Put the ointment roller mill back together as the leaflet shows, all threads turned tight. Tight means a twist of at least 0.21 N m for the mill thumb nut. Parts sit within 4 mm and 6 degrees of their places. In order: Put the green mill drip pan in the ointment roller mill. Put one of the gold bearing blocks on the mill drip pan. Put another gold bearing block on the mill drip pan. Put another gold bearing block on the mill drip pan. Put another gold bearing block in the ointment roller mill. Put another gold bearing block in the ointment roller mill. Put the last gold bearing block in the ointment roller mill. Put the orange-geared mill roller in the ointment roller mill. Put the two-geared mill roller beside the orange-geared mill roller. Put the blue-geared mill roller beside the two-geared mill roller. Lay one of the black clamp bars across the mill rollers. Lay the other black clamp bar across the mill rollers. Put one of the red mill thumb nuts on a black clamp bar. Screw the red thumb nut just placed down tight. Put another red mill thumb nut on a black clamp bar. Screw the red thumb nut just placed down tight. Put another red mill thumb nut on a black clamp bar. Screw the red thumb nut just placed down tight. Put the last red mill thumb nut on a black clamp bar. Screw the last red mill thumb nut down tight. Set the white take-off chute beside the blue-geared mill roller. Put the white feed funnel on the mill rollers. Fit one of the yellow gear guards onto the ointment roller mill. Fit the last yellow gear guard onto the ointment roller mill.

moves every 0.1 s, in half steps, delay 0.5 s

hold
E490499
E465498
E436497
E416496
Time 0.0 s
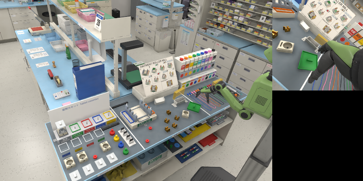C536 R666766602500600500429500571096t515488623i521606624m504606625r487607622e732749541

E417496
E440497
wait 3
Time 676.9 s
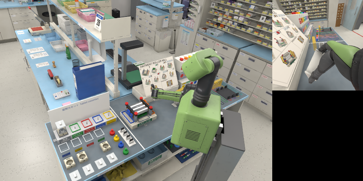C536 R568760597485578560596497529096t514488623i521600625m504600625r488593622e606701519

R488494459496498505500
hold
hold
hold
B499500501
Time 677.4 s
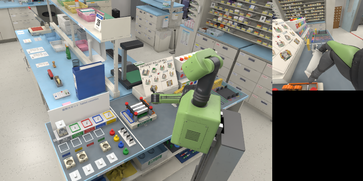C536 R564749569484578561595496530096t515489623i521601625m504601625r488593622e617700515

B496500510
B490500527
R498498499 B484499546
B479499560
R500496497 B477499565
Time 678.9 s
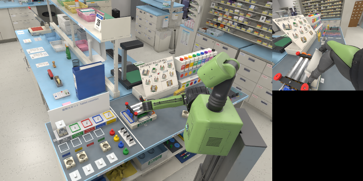C536 R535749549466578552583498556096t515489623i521601625m504601625r488593622e601701516

hold
hold
hold
hold
Rt500524504i499486502m500489501
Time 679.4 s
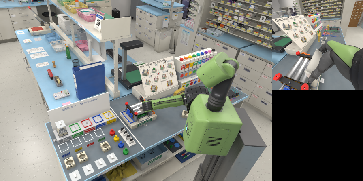C536 R536749550466578553583498556096t515489623i521601625m504601625r488593622e602701516

hold
hold
R500504500
R500518500e500518500
R500534497e500536500
R500548497e500548500
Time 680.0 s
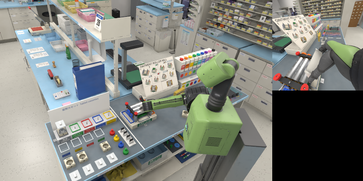C536 R536749550466578553583498556096t515489623i521601625m504601625r488593622e602701516

R499552498e500548497
R499552498e500548497
R499544498e500546500
R499530498e498538504
hold
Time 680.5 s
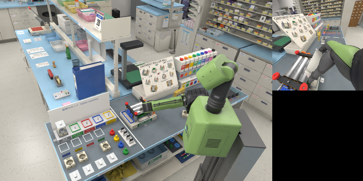C536 R536754550466578552583498556096t515489623i520601625m504601625r488593622e602707516

hold
Rt499523504i500486502
hold
hold
hold
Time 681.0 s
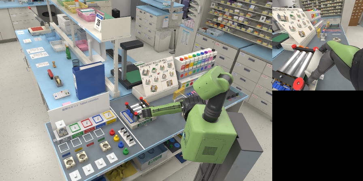C536 R536765550466578552583498556096t515489623i520601625m504601625r488593622e602717516

R500490500e500492500
R500480500e500480500
R500476497e500476500
R502486499
hold
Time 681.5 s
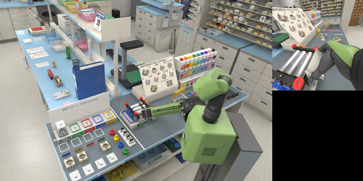C536 R536765550466578553583498556096t514489623i521601625m504601625r488593622e602717516

hold
hold
hold
R502508499497500500500
R503520500496498498500
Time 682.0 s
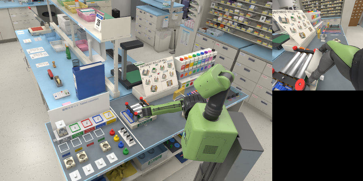C536 R536762550466578553583498556096t514489623i521601625m504601625r488593622e602713516

R502532503493498498500
R499538506492498499500t501523504
R494538509493500500500
R490534513494500502500
R488528514494500502500
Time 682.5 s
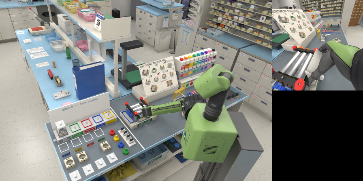C536 R536763550467579552583498556096t514489623i521601625m504601625r488593622e602714516

R491520512
hold
R500502500
hold
hold
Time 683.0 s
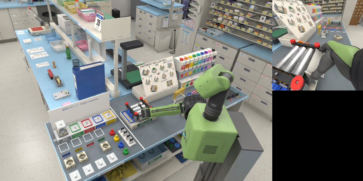C536 R535773553466582547582501557096t514489623i521600625m504600625r488593622e601717513

hold
hold
hold
hold
hold
hold
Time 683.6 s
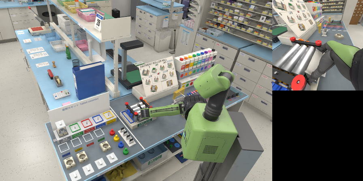C536 R534775554466582546582502557096t514489623i521600625m504600625r488593622e599718512

hold
hold
hold
hold
Rt502523504i500486502
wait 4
R499498498
R498498497
hold
hold
Rt499523504
R500500500
hold
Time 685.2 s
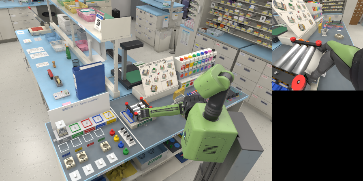C536 R534775554466582546582502557096t516489623i521600625m504600625r488593622e599718512

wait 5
R499502498
R499504498
R500506500e500506500
R500506500
R499508498
R499508498e500510500
R500508497
R500508497
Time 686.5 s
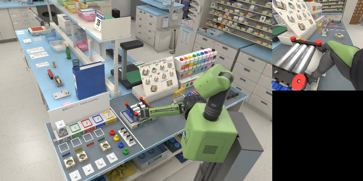C536 R534775553466582545582503557096t515489623i521600625m504600625r488593622e599719512

R500506500e500506500
R500506500
R499504498
hold
hold
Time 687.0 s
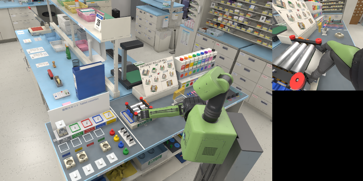C536 R534778553466582546582502557096t515489623i521600625m504600625r488593622e599722512

hold
R500502500t500514503i500491501m500494500
Rt500502500i500499500m500499500
Rt500499499i500501500m500501500r500501500
Rt500498498i500503500m500503500r500503500
R499502498t500498498i500503500m500503500r500504500
Rt500498499
Rt500499500i500503500m500504500r500504500
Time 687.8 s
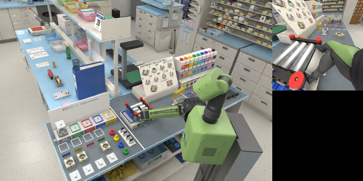C536 R534779553466582546582502557096t515489623i521600625m504600625r488593622e599722512

Rm500503500
hold
Rt500501501r500509500
Rt500505501i500497501m500498500
Rt501512503i500492502m500494501r500501500
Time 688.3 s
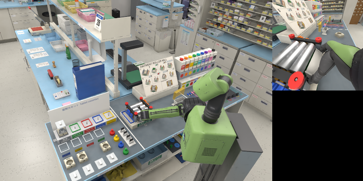C536 R534779553466582545582502557096t515486621i521604624m504604625r488597622e599723512

Rt501509502i500494502m500496501
Rt500509502i500494502m500496501r500494500
Rt500508503m500497500r500496500
Rt500505502m500498500
R497500500500500500500t500504501i500496501
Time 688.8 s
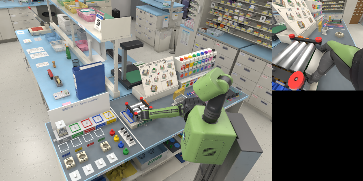C536 R534779553466582545582503557096t515487622i521606624m504606625r488606622e599723512

Rt500503501m500501500
Rt500502501i500498501
R502494496t500501500i500499500
R504484489503500500500
R509470483504500499500t500501500
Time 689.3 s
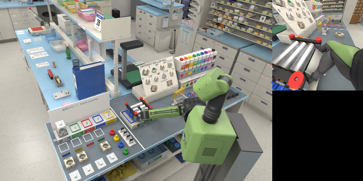C536 R534779553466582546582503557096t515488623i521604625m504602626r488599622e599723512

R513458480506500498500
R511448484510500497500t500501501i500504499m500502500r500504500
R505442494510502497500t500499500i500507498m500504499r500507500
R499452498508502497500r500507499
Rr500505499
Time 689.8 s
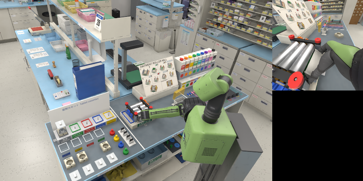C536 R534777552466582547583502556096t515488623i521602625m504603626r488599622e601721513

R500494500502500499500
hold
R500500500
hold
hold
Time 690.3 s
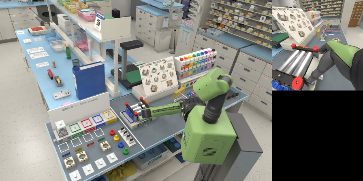C536 R536764550469579553583496556096t515488623i521606624m504606625r488606621e601717516

R504488492502500499500
R508478484
R507482487503500500500
hold
hold
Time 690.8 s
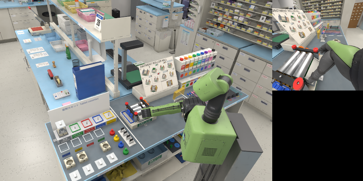C536 R536764550469579553583495556096t515487623i521607624m504607625r488607621e601717516

hold
hold
R500498500i501500500r500491502
Ri502499500m501500500r500467498
Rm502500500r501440474
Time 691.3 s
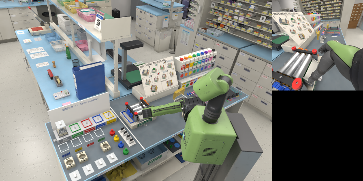C536 R537761548469578554583494556096t515487623i521607624m504607625r488607621e602716517

Ri502500500r502443450
Rr502467452
hold
Rr501499491
Rr500500495
